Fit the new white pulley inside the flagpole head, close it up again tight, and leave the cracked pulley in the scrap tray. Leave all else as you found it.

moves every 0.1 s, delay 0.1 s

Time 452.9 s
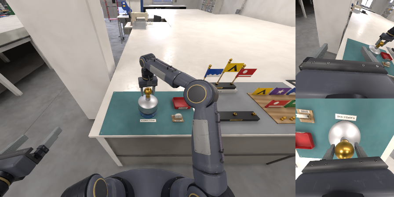C545 R499623380500600500400500492063e545564316 L409586293490528596597483515110e464582177 E500545

R500499499501559500500
R501499499501559500500
R501500499500558500500
R501500499500559500500e493499497
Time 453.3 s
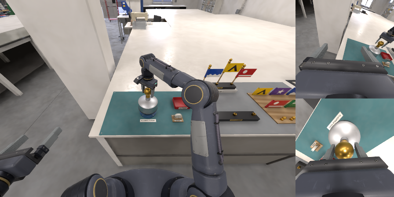C545 R499622380500600501428499569063e542561314 L409586293490528595597483515110e464582177 E500545

R500500500500558500500
R501499499500558500500
R500499499500554500500
R501499499500535500500
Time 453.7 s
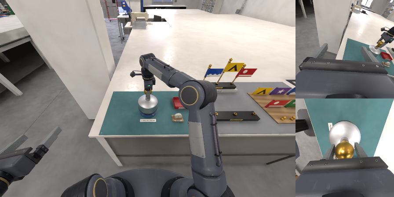C545 R500622380500600500513500599063e538560312 L409585293490528595597483515110e464582177 E500545

hold
hold
R500500499500500500460
R500500499500500500460
R500499499500500500460
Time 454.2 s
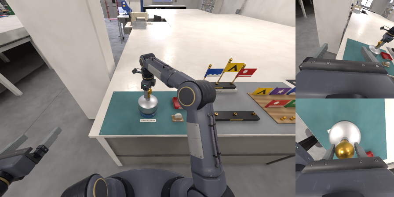C545 R499622380500600500534500594063e538559312 L409585293490528595597483515110e464582177 E500545

R501499499
R501499499500500500460
R501499499500500500490
R501499499501500500490
R501499499500500500490
hold
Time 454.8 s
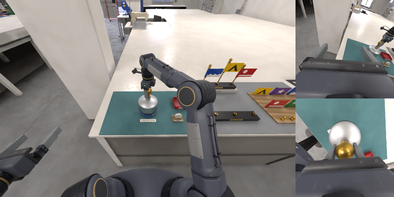C545 R499622380500600500534500594053e538559311 L409585293490528595597483515110e464582177 E500545

hold
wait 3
R501499499500476500500
R501499499500453500500
R501499499500442500500
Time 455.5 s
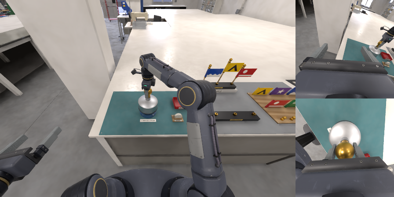C545 R499622380500600500513500599053e538560312 L409585293490528596597483515110e464582177 E500545

R501499500500442500500
R501499500500441500500e511504506
R501499500500440500500
R501499500500440501500
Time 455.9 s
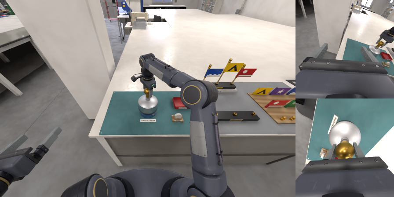C545 R499622380500600500436500577053e541561314 L409586293490528596597483515110e464582177 E500545

R500499501500441501500
R500499501500442500500
R500499501500441500500
R500499501500442500500
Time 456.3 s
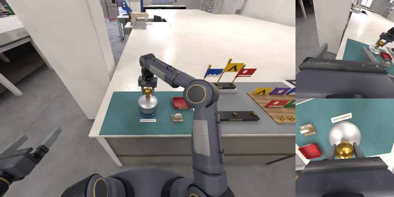C545 R499622380500600500400500503053e545563316 L409586293490528596597483515110e464582177 E500545

R499499501500442500500
R499499501500441500500e506509507
R499499501500442500500
R499499501500441500500
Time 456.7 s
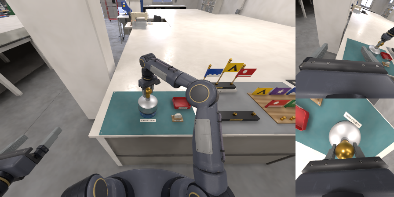C545 R500622380500600500438500422053e548566318 L409585293490528596597483515110e464582177 E500545

R498499500500441500500
R498499500500442500500
R498499500499442500500
R498499500499441500500
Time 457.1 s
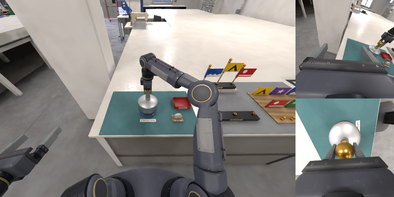C545 R500622380500600500506500400053e549567319 L409585293490528596597483515110e464582177 E500545

R498499499499442500500e504508506
R498499499499441500500
R498499499499441500500
R498499498499442500500
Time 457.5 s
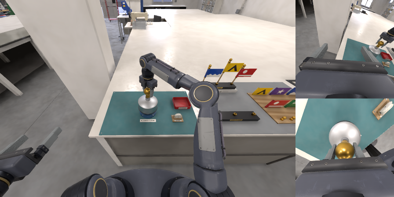C545 R500622380500600501578500438053e551570321 L409586293490528595597483515110e464582177 E500545

R499499498499446500510
R499499498499464499500
hold
R499499499500498500500
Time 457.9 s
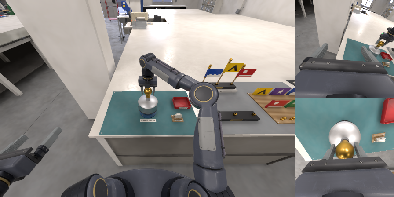C545 R499622380500600500600500495063e552572322 L409586293490528596597483515110e464582177 E500545

R501500499500504500500
R501500499500523500500e501501500
R500500499500544500500
R500499499500556500500
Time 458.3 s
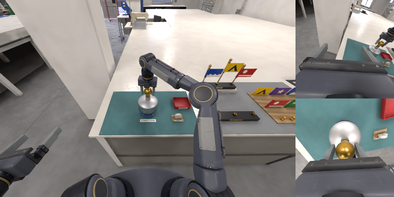C545 R499622380500600500597500475063e552572323 L409586293490528596597483515110e464582177 E500545

R500499499500559500500
R501499499501559500500
R501499499501559500500
R500499499500558500500
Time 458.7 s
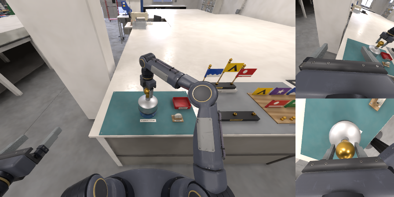C545 R499622380500600500547500411063e551569321 L409586293490528595597483515110e464582177 E500545

R500499499500559500500e496497497
R500499499500559500500
R501499499500558500500
R501499499500559500500
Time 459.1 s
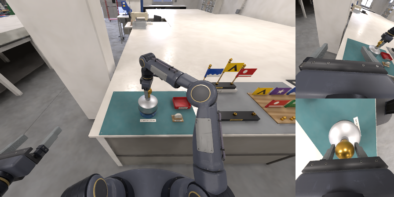C545 R499622380500600500466500406063e549567319 L409585293490528595597483515110e464582177 E500545

R500499499500559500500
R500500499500559500500
R500499499500559500500
R501499499500559500500
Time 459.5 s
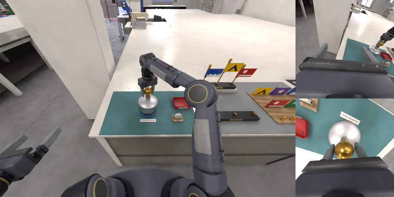C545 R499622380500600500408500462063e546565317 L409585293490528595597483515110e464582177 E500545

R501499499501559500500e497495496
R501500499501559500500
R501500499500558500500
R500499499500559500500
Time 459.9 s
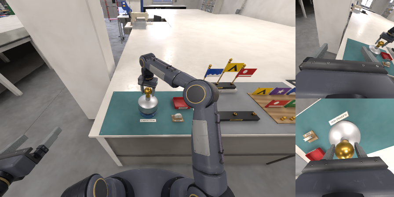C545 R500622380500600500410500543063e544562315 L409586293490528595597483515110e464582177 E500545

R500499500500559500500
R500499500500559500500
R500499499500560500500
R500500499501558500500
